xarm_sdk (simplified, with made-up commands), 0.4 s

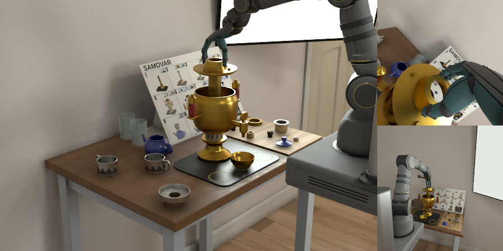R 547 28 327, 0 0 -100, 100 2 0, 60, tips 12 5 105, 20 78 106, 5 78 105. Base. Camera -526 1292 730, 64 -68 -35, -73 -68 -1
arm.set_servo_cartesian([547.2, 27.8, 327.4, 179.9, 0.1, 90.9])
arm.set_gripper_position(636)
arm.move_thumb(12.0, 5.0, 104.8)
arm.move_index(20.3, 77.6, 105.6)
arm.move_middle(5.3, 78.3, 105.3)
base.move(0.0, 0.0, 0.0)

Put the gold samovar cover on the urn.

arm.set_servo_cartesian([547.8, 27.6, 293.7, 179.9, 0.2, 90.3])
arm.set_gripper_position(481)
arm.move_thumb(14.0, 39.9, 97.8)
arm.move_index(19.0, 60.0, 104.9)
arm.move_middle(5.0, 59.2, 102.4)
base.move(-0.1, 0.1, 0.0)
